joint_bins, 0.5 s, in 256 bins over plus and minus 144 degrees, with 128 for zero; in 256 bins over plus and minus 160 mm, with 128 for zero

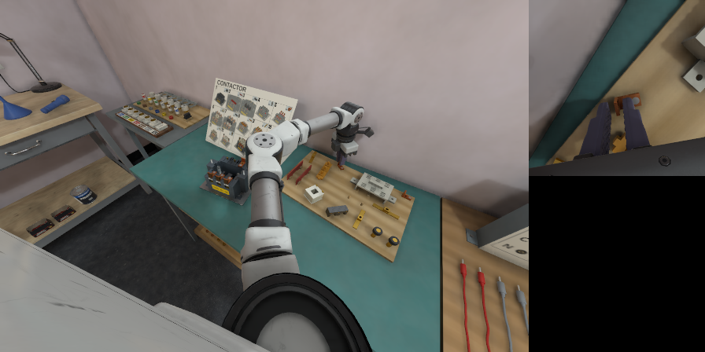R joints -29 94 92 69 82 79 19, 892 -91 39, 10 -15 -98, -85 -53 0, 16. Torso joints 610. Base. Head 20 47. Camera 245 27 551, 64 23 -73, 34 -94 0

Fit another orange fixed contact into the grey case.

128 128 128 128 128 128 128 0 128 128 128 128 128 128
